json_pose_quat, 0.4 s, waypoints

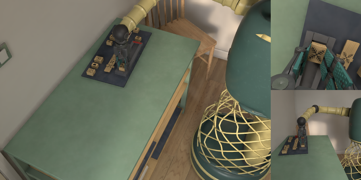R 754 90 57, 0 1 -100, 100 0 0, 34. Camera 231 1181 1272, 25 -59 -77, -94 -35 -3
{"arm": {"position": [0.754, 0.090, 0.057], "rotation": [0.002, -0.709, -0.706, -0.002], "gripper": 0.034}}

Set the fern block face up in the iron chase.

{"arm": {"position": [0.754, 0.095, 0.049], "rotation": [0.002, -0.708, -0.706, -0.002], "gripper": 0.026}}
